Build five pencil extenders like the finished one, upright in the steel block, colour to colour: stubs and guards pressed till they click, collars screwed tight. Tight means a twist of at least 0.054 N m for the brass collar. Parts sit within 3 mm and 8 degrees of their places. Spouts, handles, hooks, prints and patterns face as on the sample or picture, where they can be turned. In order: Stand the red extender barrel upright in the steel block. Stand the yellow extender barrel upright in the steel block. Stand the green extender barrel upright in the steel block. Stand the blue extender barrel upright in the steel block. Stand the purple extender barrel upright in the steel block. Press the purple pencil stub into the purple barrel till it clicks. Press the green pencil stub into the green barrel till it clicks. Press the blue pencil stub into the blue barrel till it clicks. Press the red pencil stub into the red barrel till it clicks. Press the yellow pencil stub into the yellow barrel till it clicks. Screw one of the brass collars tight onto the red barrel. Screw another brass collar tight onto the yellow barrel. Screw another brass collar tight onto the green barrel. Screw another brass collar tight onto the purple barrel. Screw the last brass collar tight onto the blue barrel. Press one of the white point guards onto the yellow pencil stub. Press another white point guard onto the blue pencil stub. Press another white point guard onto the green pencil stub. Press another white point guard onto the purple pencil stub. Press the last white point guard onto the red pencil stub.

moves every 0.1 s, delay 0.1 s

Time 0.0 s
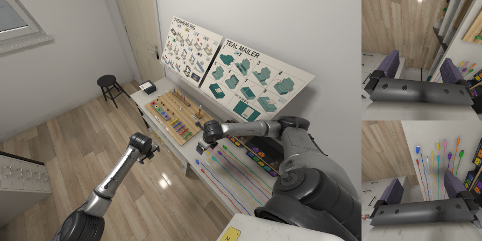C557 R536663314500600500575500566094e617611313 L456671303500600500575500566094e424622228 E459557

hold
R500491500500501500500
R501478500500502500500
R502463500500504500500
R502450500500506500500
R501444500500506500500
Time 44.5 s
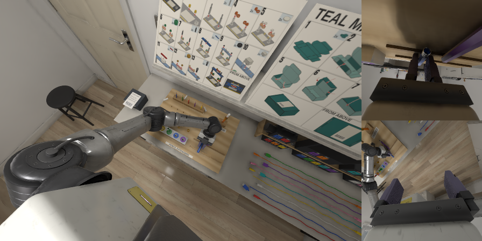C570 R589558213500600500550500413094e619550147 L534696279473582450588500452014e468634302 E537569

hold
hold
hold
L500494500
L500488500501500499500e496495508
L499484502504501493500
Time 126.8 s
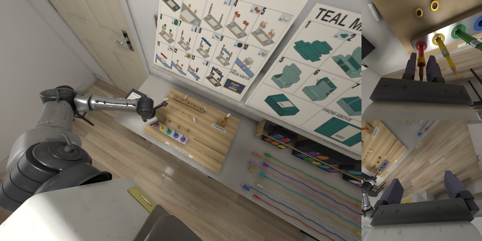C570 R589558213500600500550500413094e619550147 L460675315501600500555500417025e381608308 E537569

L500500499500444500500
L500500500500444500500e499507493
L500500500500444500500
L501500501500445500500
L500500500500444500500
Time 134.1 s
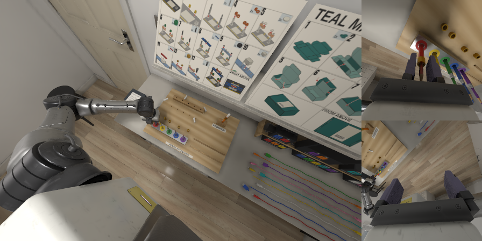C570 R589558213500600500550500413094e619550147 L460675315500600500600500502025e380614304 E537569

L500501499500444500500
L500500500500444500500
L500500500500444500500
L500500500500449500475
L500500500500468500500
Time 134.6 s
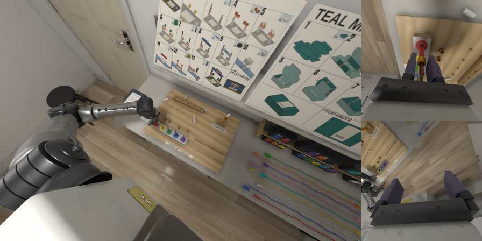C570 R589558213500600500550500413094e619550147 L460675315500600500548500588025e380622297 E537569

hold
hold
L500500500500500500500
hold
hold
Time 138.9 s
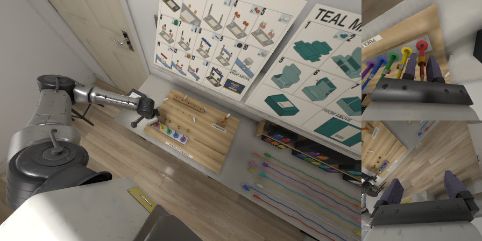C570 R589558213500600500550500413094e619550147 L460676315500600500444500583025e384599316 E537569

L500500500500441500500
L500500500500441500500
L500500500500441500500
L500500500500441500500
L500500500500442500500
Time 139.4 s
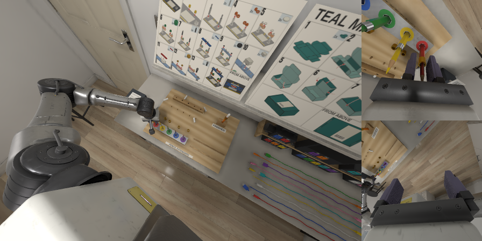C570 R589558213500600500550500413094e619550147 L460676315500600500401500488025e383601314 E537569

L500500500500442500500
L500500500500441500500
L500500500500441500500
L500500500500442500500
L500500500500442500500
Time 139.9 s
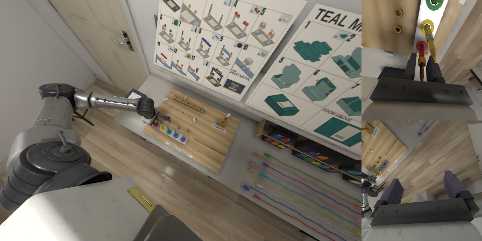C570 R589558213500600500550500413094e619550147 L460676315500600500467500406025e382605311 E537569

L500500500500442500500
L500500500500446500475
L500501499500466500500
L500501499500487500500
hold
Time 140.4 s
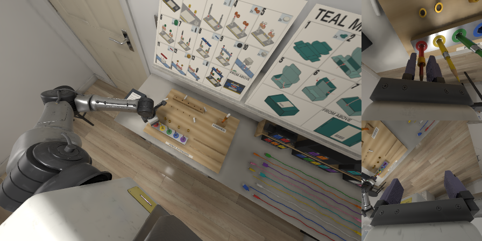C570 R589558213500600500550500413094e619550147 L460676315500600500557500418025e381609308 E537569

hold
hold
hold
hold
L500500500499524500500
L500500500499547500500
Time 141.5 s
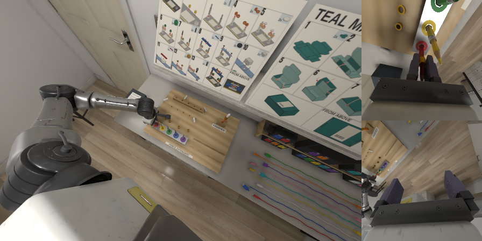C570 R589558213500600500550500413094e619550147 L460676315500600500457500410015e382605311 E537569

L500500500500555499500
L501500500500555500500
L501500500500555500500
L501500500500555499500
L500500500500556499500
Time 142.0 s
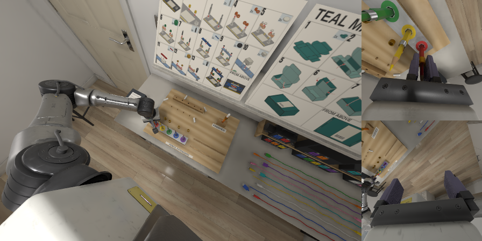C570 R589558213500600500550500413094e619550147 L460676315500600500400499491015e383602314 E537569

L501500500500556499500
L501500500500553499500
L500500500500542499500e502492505
L500500499500529500500
L500500500500515500500
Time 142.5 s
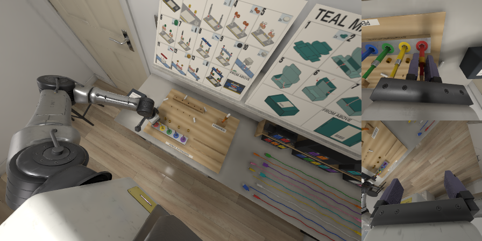C570 R589558213500600500550500413094e619550147 L460676315500600500431500573016e384599316 E537569

hold
hold
hold
L501500500500500500512
hold
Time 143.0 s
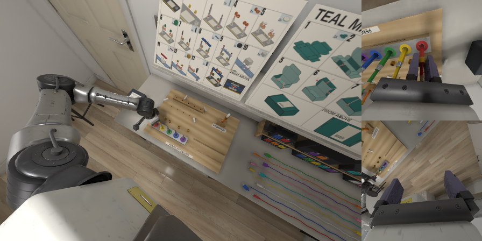C570 R589558213500600500550500413094e619550147 L460676315500600500437500578016e384598316 E537569

hold
hold
hold
hold
hold
hold
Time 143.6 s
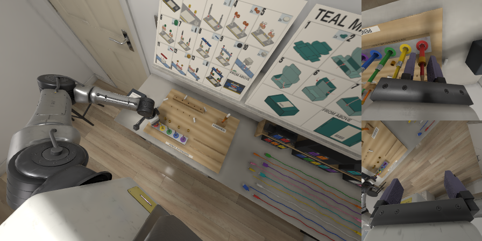C570 R589558213500600500550500413094e619550147 L460676315500600500437500578028e384599316 E537569

L504495503
L509489507
L515481512
L518478514500497500500
L517486513500483500500
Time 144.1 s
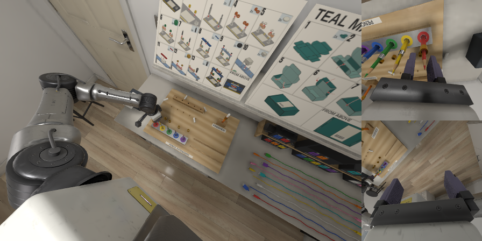C570 R589558213500600500550500413094e619550147 L465670318500600500437500577028e386598318 E537569

L514499510500468500504
L512510508500458500500
L510516507500453500500
L509518506500452500500
L509519505500452500500
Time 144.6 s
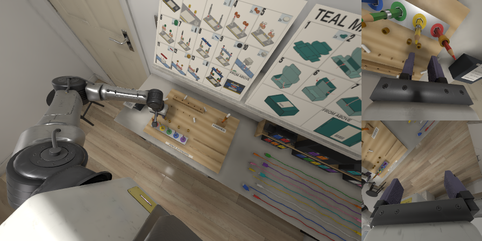C570 R589558213500600500550500413094e619550147 L472672324500600500402500520032e392604319 E537569

L508520505500453500500
L507521505500453500500
L506521504500453500500
L505519503500454500500
L504517502500461500500
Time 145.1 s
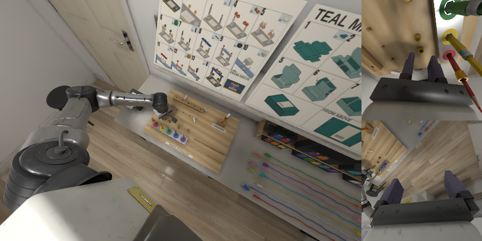C570 R589558213500600500550500413094e619550147 L476684326500600499423500436032e397614316 E537569

L502515501501470500500
L500516500500483500500
L500517500
L500511500
hold
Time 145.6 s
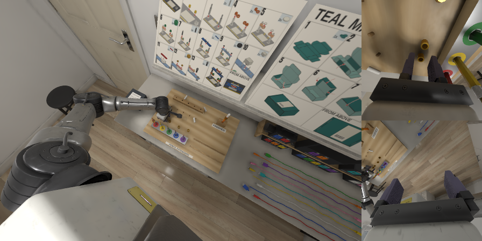C570 R589558213500600500550500413094e619550147 L476692327501600499452500412032e399621312 E537569

hold
L499505501501500501500
L499510501
L500512500500500500500
L499512500
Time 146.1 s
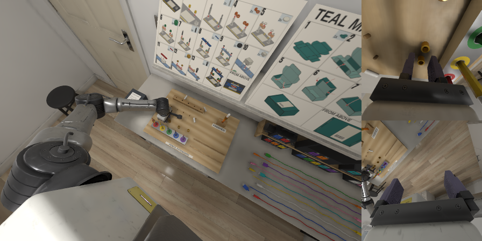C570 R589558213500600500550500413094e619550147 L476695327500600500452500412032e400622312 E537569

L499508500
hold
hold
L500500500500500500468
hold
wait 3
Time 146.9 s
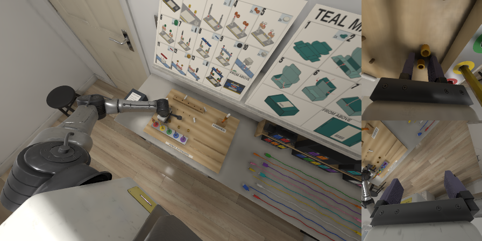C570 R589558213500600500550500413094e619550147 L476698327500600500452500413032e401623311 E537569

hold
hold
hold
hold
hold
L500494500
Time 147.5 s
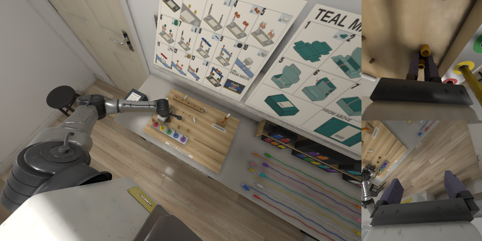C570 R589558213500600500550500413094e619550147 L476698327500600500452500413016e401623311 E537569

L500487500
L500478500
L500471500500498500500
L500463498500486500500
L498458493500472500500
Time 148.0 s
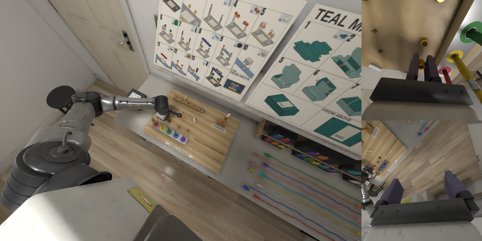C570 R589558213500600500550500413094e619550147 L476687327500600500455500411016e399620313 E537569

L497453485499463500500
L496451479499459500500
L495452475500459500500
L494457473500461501500
L495470475499467500500
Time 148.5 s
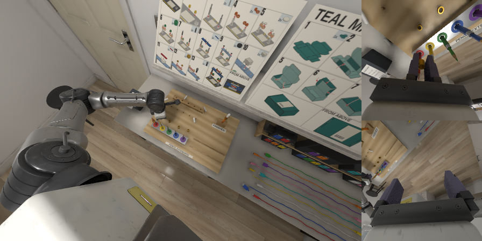C570 R589558213500600500550500413094e619550147 L474661316500600501524501403016e392615313 E537569

L496485480499476500500
L498500488499487500500
L500509496
L500510500
L500506500
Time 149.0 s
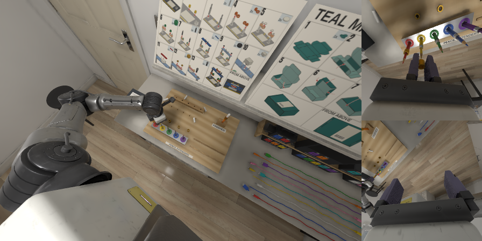C570 R589558213500600500550500413094e619550147 L472658309500600500552500414016e391616311 E537569

hold
hold
hold
L500502500
L501505500
L501512500502500498500
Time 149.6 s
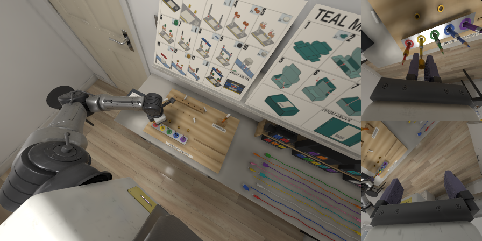C570 R589558213500600500550500413094e619550147 L473659309500600500552500414016e391616311 E537569

L500518500503500495500
L498520499504500493500
L498518499505500493500
L499515499504500494500
L499510499
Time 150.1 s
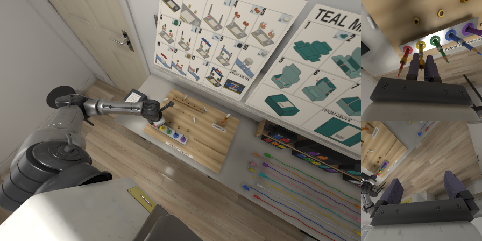C570 R589558213500600500550500413094e619550147 L472668309509599506551500414016e387617307 E537569

L499505500501500499500
hold
hold
hold
L500500500500499500500
L500502500500498500500
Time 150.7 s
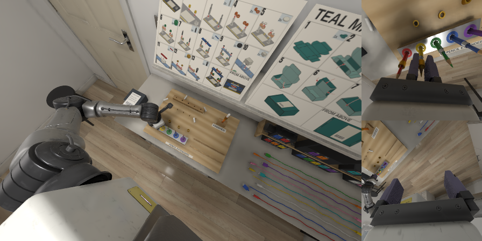C570 R589558213500600500550500413094e619550147 L472671309512599508551500414016e385617305 E537569

L500503500500498500500
L500505500
L500505500499499501500
L501505500496500505500
L502504501494500509500
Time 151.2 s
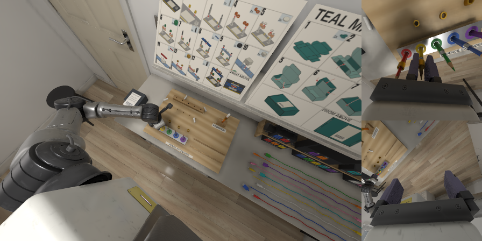C570 R589558213500600500550500413094e619550147 L472673309511599508554500416016e386618305 E537569

L502504501494500509500
L500505501496500506500
L499505500499500502500
hold
hold
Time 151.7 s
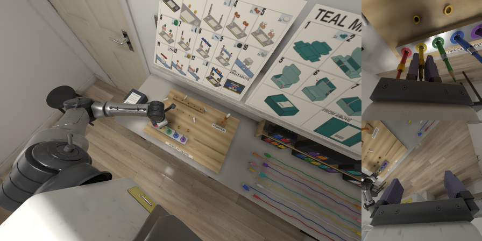C570 R589558213500600500550500413094e619550147 L473675310500600500554500416016e391622306 E537569

L501502498500525500500
L501502497500550500500
L501502496500559500500
L500502496500560500500
L499502496500560500500
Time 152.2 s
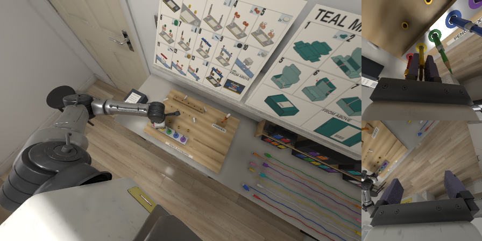C570 R589558213500600500550500413094e619550147 L473675308500600500498500400016e392618310 E537569

L498502496500560499500
L497502496500560499500
L497502497500560500500
L496502498500560500500
L496502499500560500500
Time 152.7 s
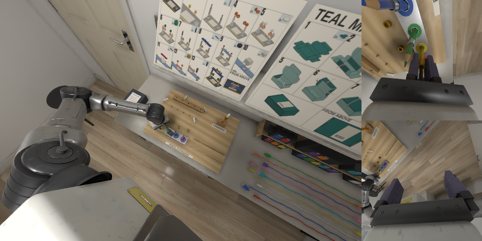C570 R589558213500600500550500413094e619550147 L472675307500600500409500458016e393612315 E537569

L496502500500561500500
L496502501500561500500
L497502501500560499500
L497502501500560500500
L498502502500560500500
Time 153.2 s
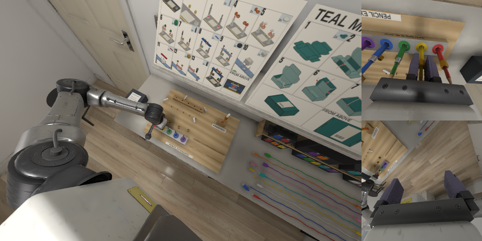C570 R589558213500600500550500413094e619550147 L470675307500600501423500564016e393606318 E537569

L498502503499556500510
L499502502499535500509
L499502500
L499502499500502500500
hold
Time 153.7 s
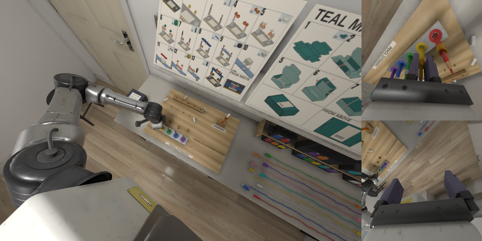C570 R589558213500600500550500413094e619550147 L469675308500600500488500599018e393602320 E537569

hold
hold
hold
L504499501500475500500
L507498501500450500500
L506499501500442500500
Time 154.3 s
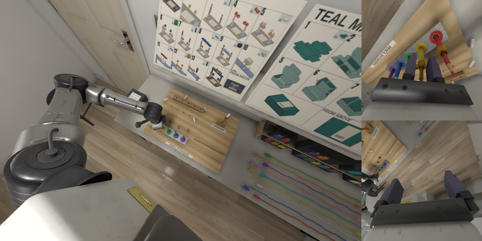C570 R589558213500600500550500413094e619550147 L470675308500600500474500596025e393603320 E537569

L502500500500441500500
L499500500500440500500
L500500500500441500500
L500500500500441500500e498506495
L500500500500441500500
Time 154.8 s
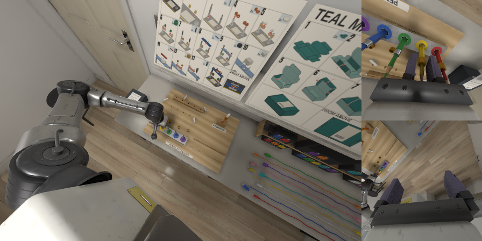C570 R589558213500600500550500413094e619550147 L471675308500600500402500519025e392608317 E537569

L500500500500441500500
L500501499500441500500
L500500500500440500500
L500500500500440500500
L500500500500441500500
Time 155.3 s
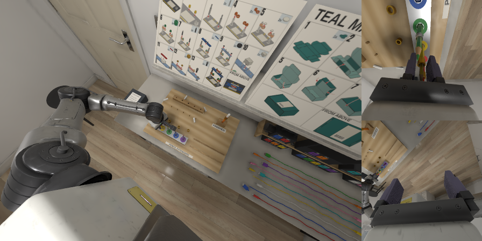C570 R589558213500600500550500413094e619550147 L471675308500600500440500420025e391613313 E537569

L500500500500441500500
L500500500500441500500
L500500500500440500500
L500501500500441500500
L500501500500441500500
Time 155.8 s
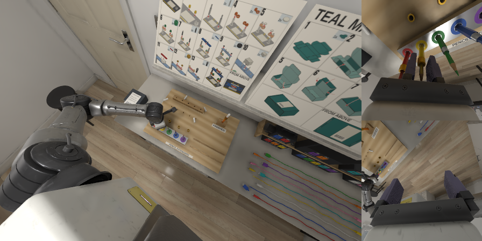C570 R589558213500600500550500413094e619550147 L471675308500600500546500411025e390619307 E537569

L500500500500441500500
L500500500500440500500e500515486
L500500499500440500500
L500500500500441500500
L500500500500441500500
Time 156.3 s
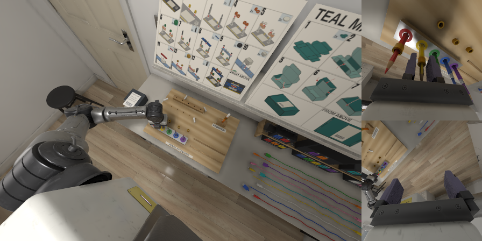C570 R589558213500600500550500413094e619550147 L471675308500600500600500504025e390628299 E537569

L500500500500441500500
L500500500500441500500
L500500500500441500500
L501500500500440500500
L501500500500445500475e516522470
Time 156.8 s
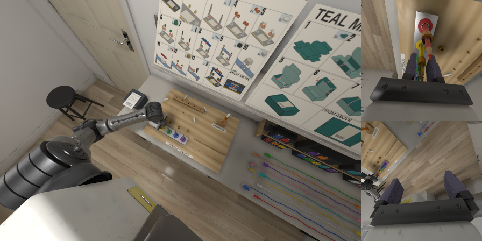C570 R589558213500600500550500413094e619550147 L471675308500600499540500592025e394641284 E537569

L500501500501466501500
L499500500501488501500
hold
hold
hold
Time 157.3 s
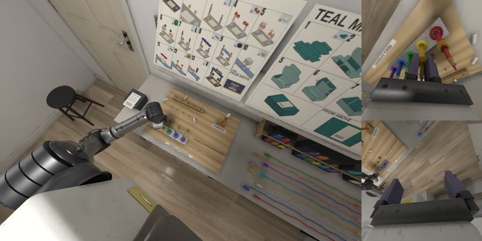C570 R589558213500600500550500413094e619550147 L471675308500600500488500599015e398647276 E537569

hold
hold
L501500500500525500500
L501500500500550500500
L500500501499559500500
L500500500499559500500e486473533
